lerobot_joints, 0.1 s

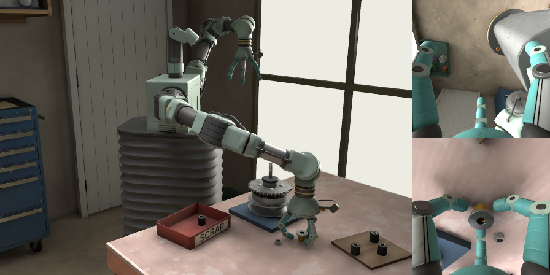R joints 88 55 -112 60 -103 83 -78, 538 -521 2, 0 0 -100, -55 -84 0, 43, tips 0 -30 133, 25 14 133, -26 15 133. L joints -8 136 45 120 -71 107 -72, 291 248 398, 0 0 -100, 0 -100 0, 142, tips 0 82 147, 71 -41 147, -71 -41 147. Torso joints 314. Base. Camera 442 -1701 636, -16 95 -26, 99 17 0
{"right_j1.pos": 88.4, "right_j2.pos": 55.3, "right_j3.pos": -111.6, "right_j4.pos": 59.5, "right_j5.pos": -102.5, "right_j6.pos": 82.6, "right_j7.pos": -78.2, "right_grip.pos": 30, "right_thumb_x.pos": 0.0, "right_thumb_y.pos": -30.2, "right_thumb_z.pos": 132.6, "right_index_x.pos": 25.2, "right_index_y.pos": 14.5, "right_index_z.pos": 132.5, "right_middle_x.pos": -25.8, "right_middle_y.pos": 14.7, "right_middle_z.pos": 132.7, "left_j1.pos": -8.1, "left_j2.pos": 135.6, "left_j3.pos": 44.5, "left_j4.pos": 120.4, "left_j5.pos": -70.5, "left_j6.pos": 107.2, "left_j7.pos": -72.2, "left_grip.pos": 100, "left_thumb_x.pos": 0.0, "left_thumb_y.pos": 82.0, "left_thumb_z.pos": 146.6, "left_index_x.pos": 71.1, "left_index_y.pos": -41.0, "left_index_z.pos": 146.5, "left_middle_x.pos": -71.1, "left_middle_y.pos": -41.0, "left_middle_z.pos": 146.5, "t1.pos": 314.5, "forward.pos": 0.0, "left.pos": 0.0, "turn_left.pos": 0.0}

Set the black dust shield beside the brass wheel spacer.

{"right_j1.pos": 89.7, "right_j2.pos": 55.9, "right_j3.pos": -111.9, "right_j4.pos": 60.6, "right_j5.pos": -103.1, "right_j6.pos": 83.7, "right_j7.pos": -78.1, "right_grip.pos": 30, "right_thumb_x.pos": 0.0, "right_thumb_y.pos": -29.8, "right_thumb_z.pos": 132.1, "right_index_x.pos": 25.5, "right_index_y.pos": 14.7, "right_index_z.pos": 132.1, "right_middle_x.pos": -26.0, "right_middle_y.pos": 14.9, "right_middle_z.pos": 132.9, "left_j1.pos": -8.1, "left_j2.pos": 135.6, "left_j3.pos": 44.5, "left_j4.pos": 120.5, "left_j5.pos": -70.5, "left_j6.pos": 107.2, "left_j7.pos": -72.2, "left_grip.pos": 100, "left_thumb_x.pos": 0.0, "left_thumb_y.pos": 82.0, "left_thumb_z.pos": 146.6, "left_index_x.pos": 71.1, "left_index_y.pos": -41.0, "left_index_z.pos": 146.5, "left_middle_x.pos": -71.1, "left_middle_y.pos": -41.0, "left_middle_z.pos": 146.5, "t1.pos": 314.5, "forward.pos": -0.1, "left.pos": -0.1, "turn_left.pos": 0.0}
